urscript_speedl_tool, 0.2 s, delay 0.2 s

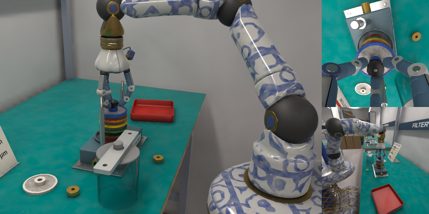R -120 312 827, 1 100 0, 54 0 -84, 29, tips 0 -23 146, 20 11 147, -19 11 147. Base. Camera 475, 2 36 93, 100 -5 0

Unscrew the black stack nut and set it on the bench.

speedl(in_tool([0.002, -0.003, -0.003, 0.01, 0.00, 2.24]), a=5)
rq_move(189)
set_thumb([0.000, 0.000, 0.000])
set_index([0.000, 0.000, 0.000])
set_middle([0.000, 0.000, 0.000])
set_base([0.000, 0.000, 0.00])
